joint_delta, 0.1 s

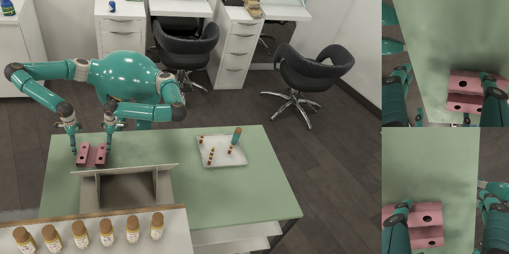R joints 133 75 -96 120 -68 76 59, 427 -160 39, -8 6 -99, -98 -17 7, 126, tips 0 -75 146, 12 74 147, -12 74 147. L joints 130 50 -81 114 -72 79 101, 400 1 57, -5 -10 -99, 98 16 -6, 126, tips 0 75 145, 12 -74 147, -12 -74 146. Torso joints 355. Base. Camera 1370 344 1265, -69 4 -73, -9 99 13

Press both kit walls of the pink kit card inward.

R496492499501495494508500t500500501i500499500m500500500 L488498492505486492502500t500500500i500500500m500500500 B500500500
